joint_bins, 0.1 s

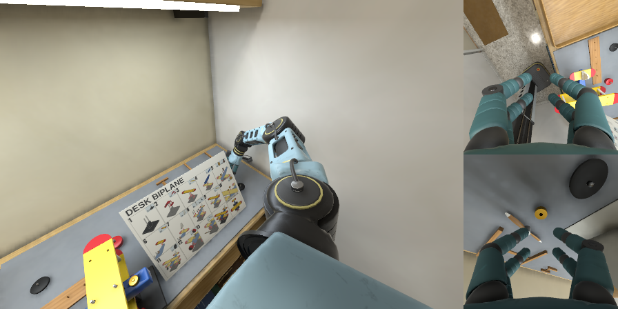R joints 74 75 -122 49 -28 47 5, 426 -617 80, 34 20 -92, -50 87 0, 36, tips 19 -25 131, 19 27 131, -19 27 131, -19 -26 131. L joints 113 85 -86 119 -74 112 1, 358 355 417, 0 0 -100, 80 -60 0, 26, tips 19 21 131, 19 -21 131, -19 -21 131, -19 21 131. Torso joints 857. Base. Head -60 40. Camera 95 -75 717, 38 -67 -64, -87 -49 0

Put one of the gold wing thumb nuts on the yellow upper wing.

128 128 128 128 128 128 128 66 128 125 129 128 133 130 128 133 130 128 123 130 128 128 128 128 128 128 128 60 128 128 128 128 128 128 128 128 128 128 128 128 128 128 128 128 128 128
